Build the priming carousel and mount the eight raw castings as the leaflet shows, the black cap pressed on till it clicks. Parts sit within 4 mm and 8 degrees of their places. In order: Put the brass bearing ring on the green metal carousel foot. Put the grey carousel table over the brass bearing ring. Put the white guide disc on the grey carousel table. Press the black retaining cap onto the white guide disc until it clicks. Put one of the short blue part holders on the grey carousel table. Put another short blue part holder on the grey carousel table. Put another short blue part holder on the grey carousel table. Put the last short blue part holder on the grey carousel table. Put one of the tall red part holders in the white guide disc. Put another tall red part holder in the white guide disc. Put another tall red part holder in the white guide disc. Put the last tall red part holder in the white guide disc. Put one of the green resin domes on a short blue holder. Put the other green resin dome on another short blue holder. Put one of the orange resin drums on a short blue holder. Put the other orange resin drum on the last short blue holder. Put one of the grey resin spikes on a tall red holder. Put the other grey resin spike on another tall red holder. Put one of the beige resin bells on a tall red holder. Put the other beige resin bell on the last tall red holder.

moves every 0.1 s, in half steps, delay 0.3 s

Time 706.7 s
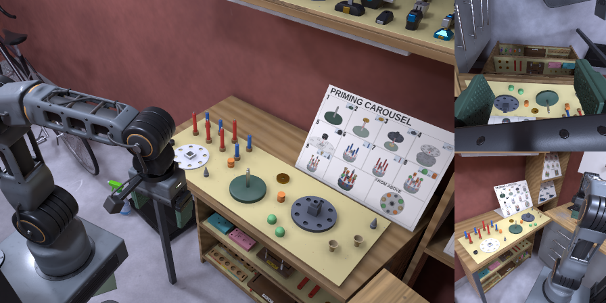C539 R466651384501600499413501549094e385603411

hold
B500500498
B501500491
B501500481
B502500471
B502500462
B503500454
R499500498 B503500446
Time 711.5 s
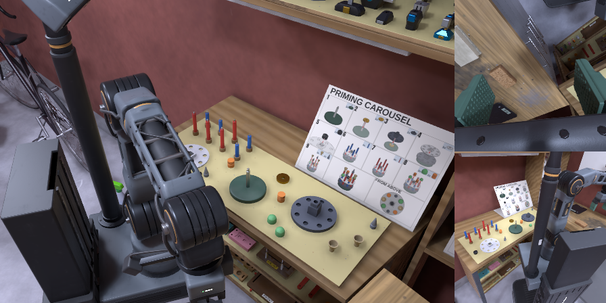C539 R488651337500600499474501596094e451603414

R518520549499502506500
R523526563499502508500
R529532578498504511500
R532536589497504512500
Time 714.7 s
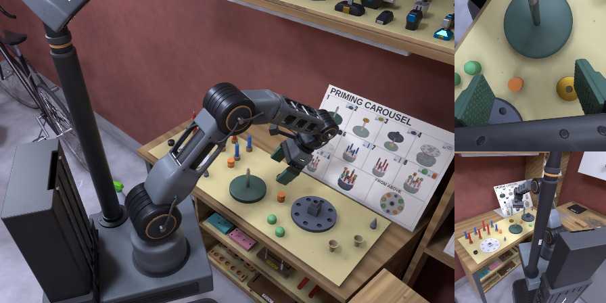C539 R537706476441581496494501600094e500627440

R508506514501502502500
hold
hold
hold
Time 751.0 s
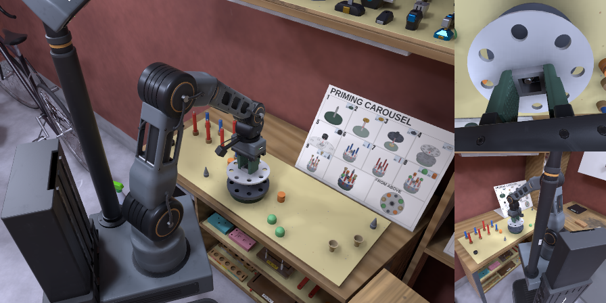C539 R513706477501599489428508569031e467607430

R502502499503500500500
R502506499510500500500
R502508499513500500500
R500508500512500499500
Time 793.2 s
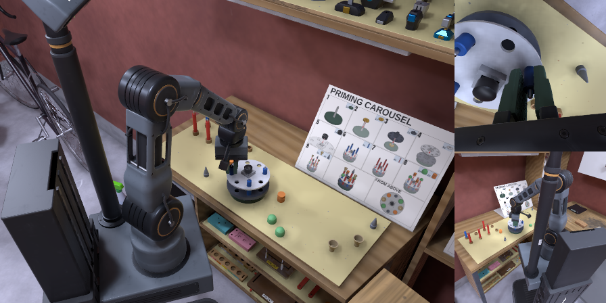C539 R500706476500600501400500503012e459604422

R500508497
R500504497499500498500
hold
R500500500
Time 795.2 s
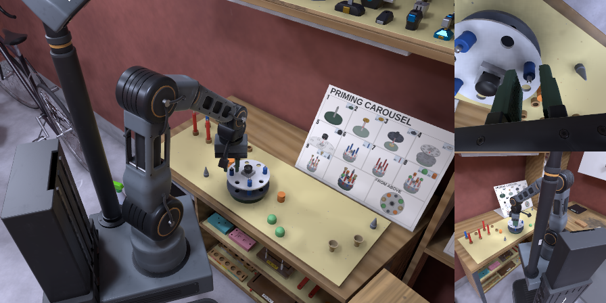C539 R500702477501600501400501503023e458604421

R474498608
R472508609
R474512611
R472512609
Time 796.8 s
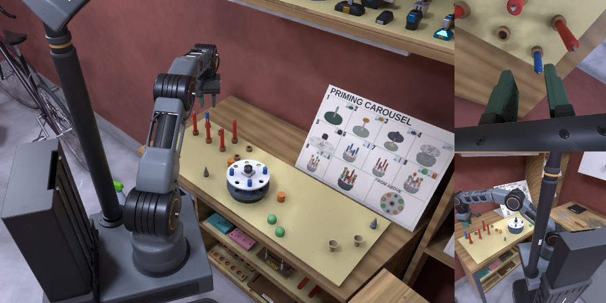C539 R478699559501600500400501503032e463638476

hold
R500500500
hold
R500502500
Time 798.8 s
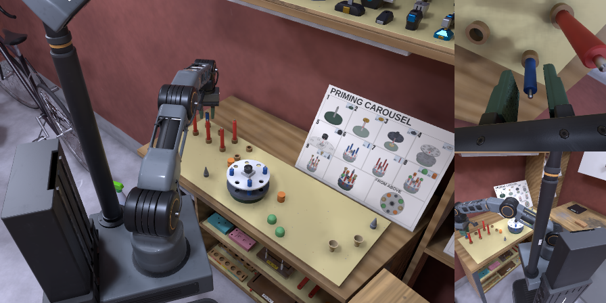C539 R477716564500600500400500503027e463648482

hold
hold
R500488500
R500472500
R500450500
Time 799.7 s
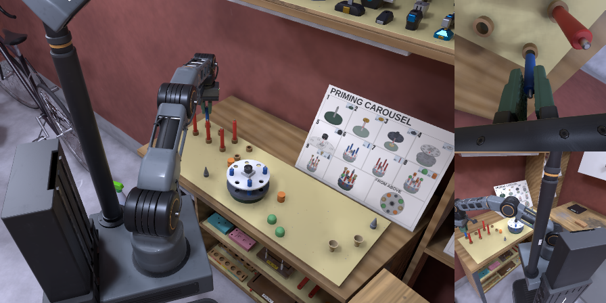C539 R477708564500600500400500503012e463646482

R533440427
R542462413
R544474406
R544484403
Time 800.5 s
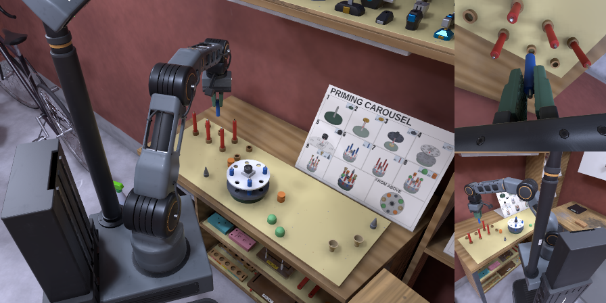C539 R490686538500600501400500503012e465621460

R547488404
R547488404
R546490405
R544500406
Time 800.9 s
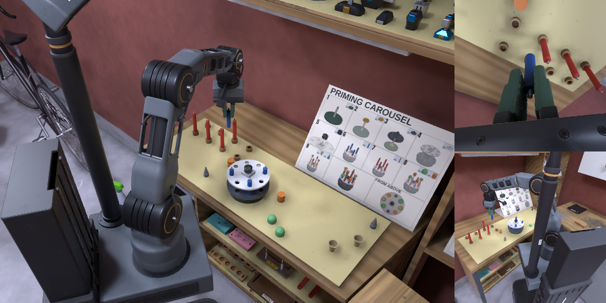C539 R499683517500600501400500503012e465611444

R542516410500500500500
R532538433
R521556459
R511556482
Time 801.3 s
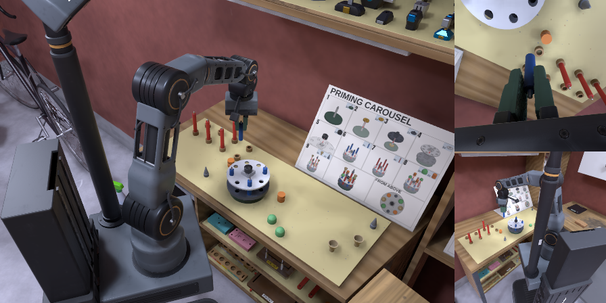C539 R509682497500600501400500503012e464607432

R505542494
R500522497
R500510500
hold
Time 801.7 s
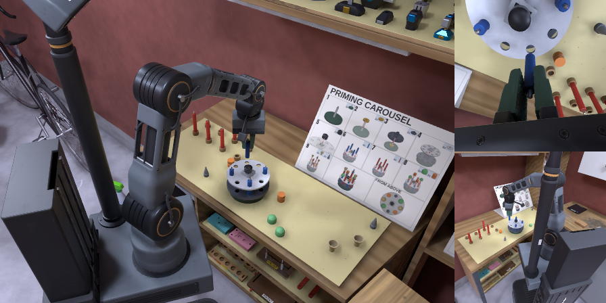C539 R513693489500600500400500503012e465606429

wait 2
R500502500
R497506500
R496510498499500498500
R497510500
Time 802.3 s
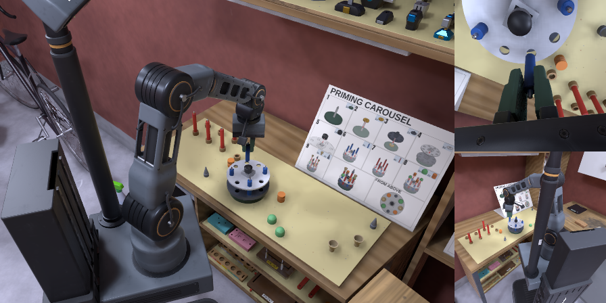C539 R513695489500600500400500503012e466607430

R500510500
R500510500
R499512498
R500510500
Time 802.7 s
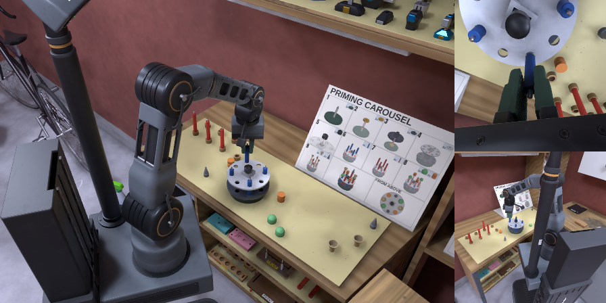C539 R513697489501600500400501503012e466607430

R500510500
R502510499
R500512500
R500512500
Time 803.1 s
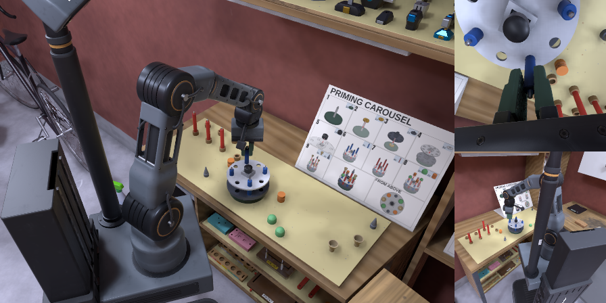C539 R513699489501600500400501503012e466607431

R500510500
R500510500
R500510500
R500510500
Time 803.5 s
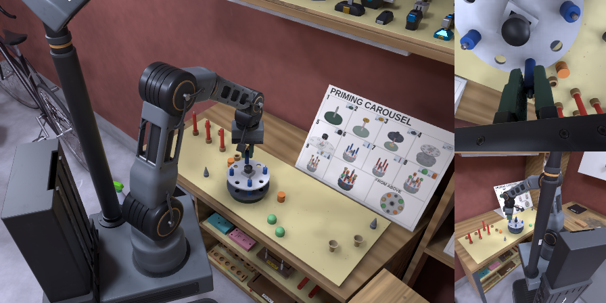C539 R513701489501600500400501503012e467607432

R500510500
R500510500
R500512500
R500512500
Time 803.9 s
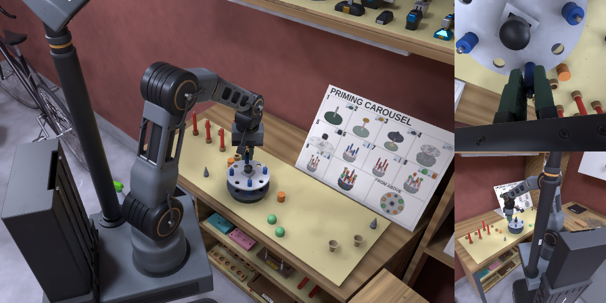C539 R513704489501600500400501503012e468608433

R502510499
R502508499
R502510499
R500512500
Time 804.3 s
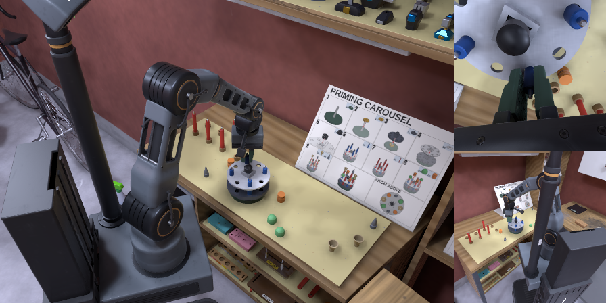C539 R513706489501600500400501503012e469608434

R502510499
R502504499
hold
hold
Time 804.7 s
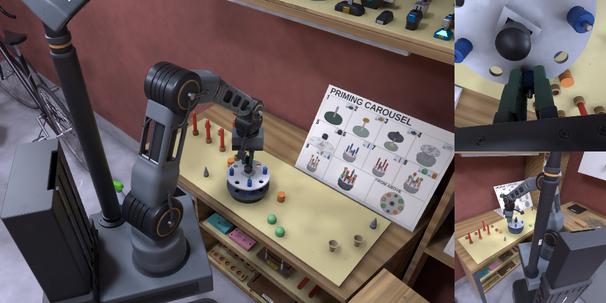C539 R513708489501600500400501503012e470609435

hold
R500500500500500500511
hold
hold
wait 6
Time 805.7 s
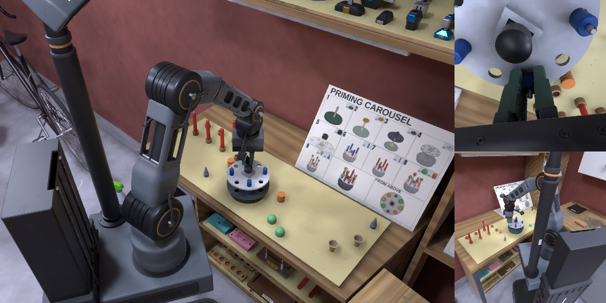C539 R513709489501600500400501503012e470609435

hold
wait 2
R500484500
R500466500
R496446505
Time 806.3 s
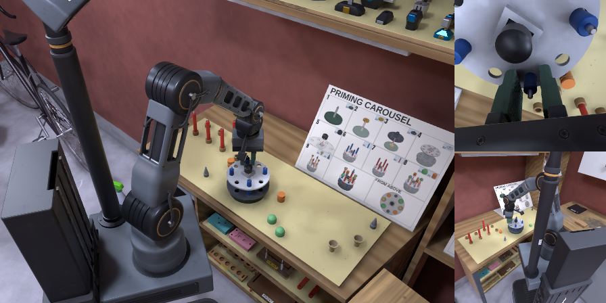C539 R513709489501600500400501503023e470609435

R492436516500500500509
R477442543
R464460568
R456486584
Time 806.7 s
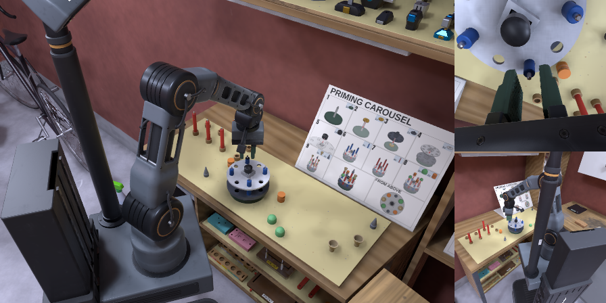C539 R513700490501600500400501503023e468608433

R452506589
R451516590
R452520589
R458518577
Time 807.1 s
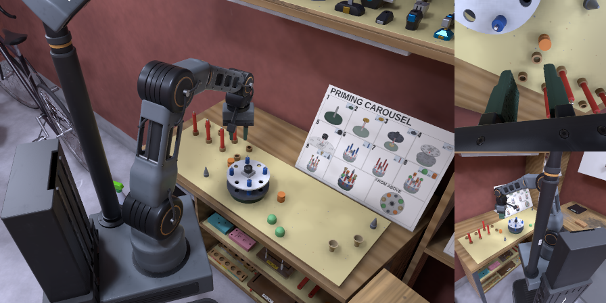C539 R505694504501600500400501503032e466608436

R467516563
R476512544
R485508529
R493502513
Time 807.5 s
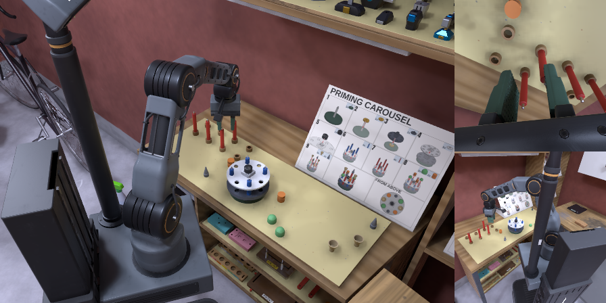C539 R495697522501600500400501503032e466613448

R498500504
hold
hold
R501512502
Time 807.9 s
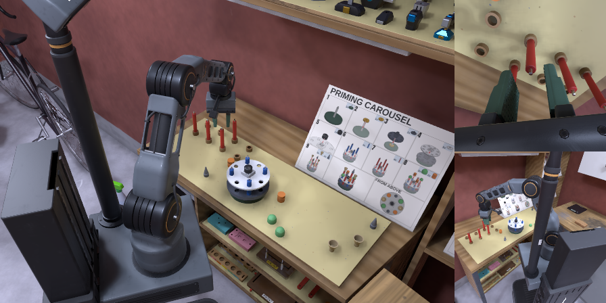C539 R492698527500600500400500503032e466616453

R501522502
R501534502
R498540501
R500540500
R500534500
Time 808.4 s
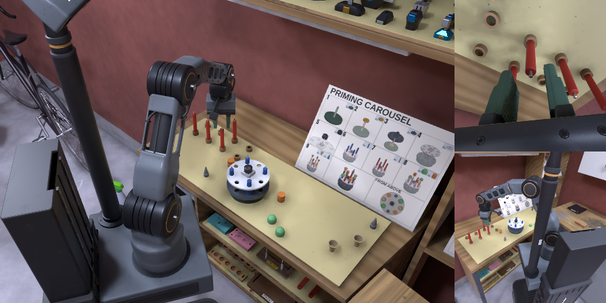C539 R492701527500600500400500503032e466617454

R500524500
R500516500
R500508500
hold
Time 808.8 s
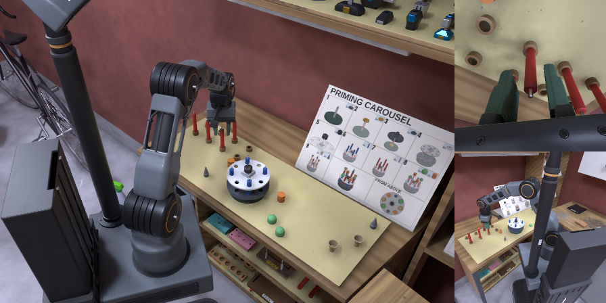C539 R492709528500600500400500503032e467619457

hold
R500498500500500500468
hold
hold
R500500500
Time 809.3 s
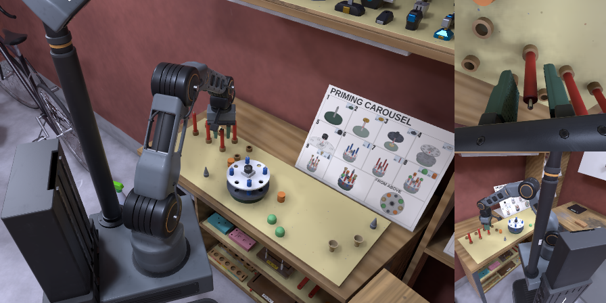C539 R492711528500600500400500503032e467620458

hold
hold
hold
hold
hold
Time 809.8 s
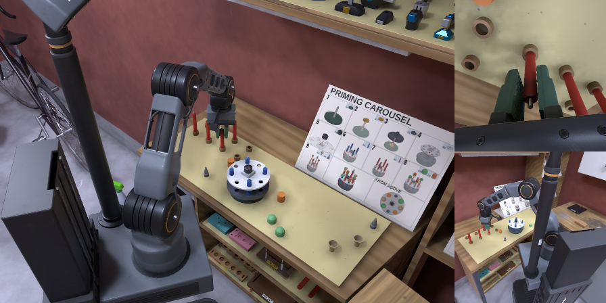C539 R492711528500600500400500503014e467620458

hold
R500488500
R502472499
R502450493
R508436484
R519428463
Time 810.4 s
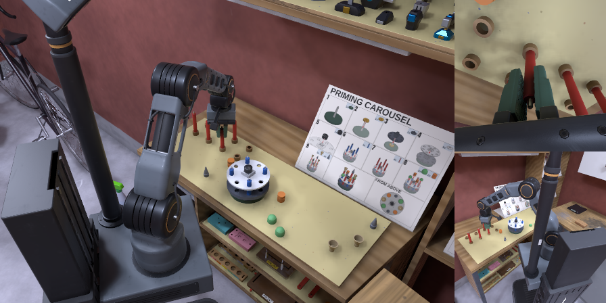C539 R492709528500600500400500503013e467619457

R531428439
R539438420
R543450412
R545460408498500501500
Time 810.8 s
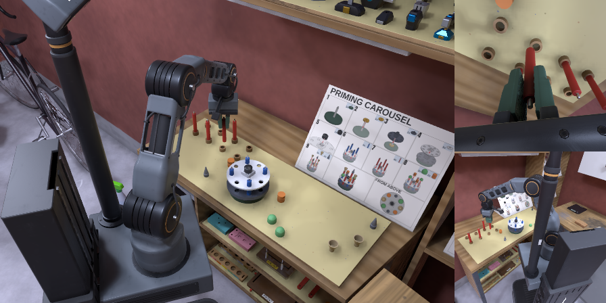C539 R495696522501600501400500503013e466615451

R547464406
R546466405
R546466405
R548464405
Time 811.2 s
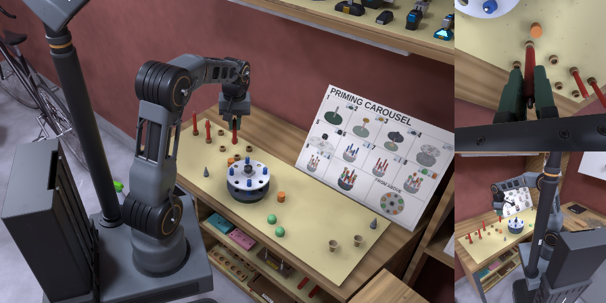C539 R504685504500600501400500503013e464608436

R548468405
R547486406
R543510414
R531540439
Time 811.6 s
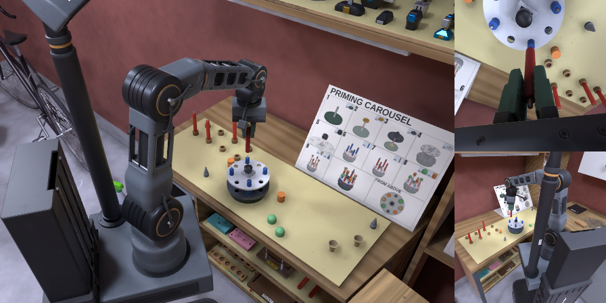C539 R514678484500600501400500503013e461605424

R517562467
R506562485
R502546493
R500524497
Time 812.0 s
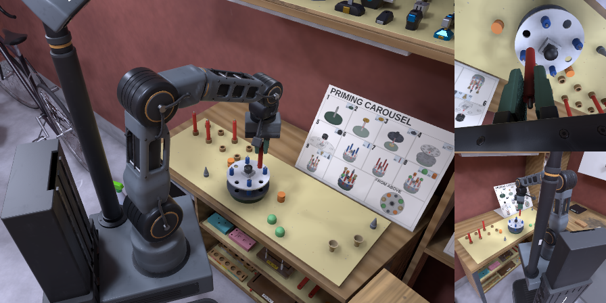C539 R522682468500600500400500503013e459604419

R500510500
hold
hold
hold
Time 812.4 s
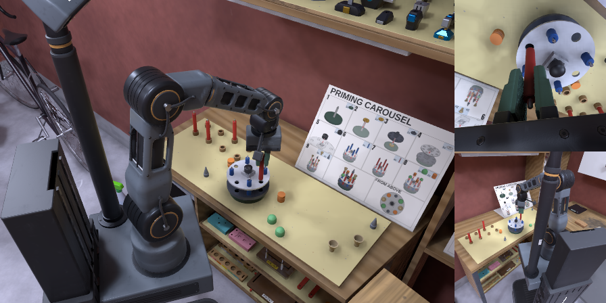C539 R523690467500600500400500503013e462604420

R502502499
R502506499502500499500
R500510497
R500512497502500499500
R500512497
R500510500
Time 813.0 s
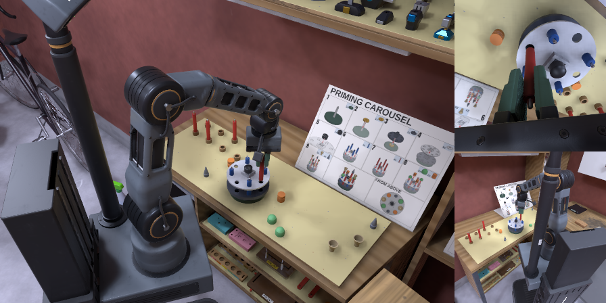C539 R523691467500600500400500503013e462604420

R500510500
R500512500
R500512500
R500512500
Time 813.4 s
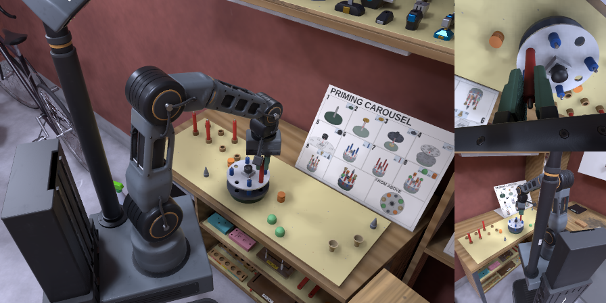C539 R523693467501600501400501503013e462604421

R500510500
R500510500
R500512500
R500512500
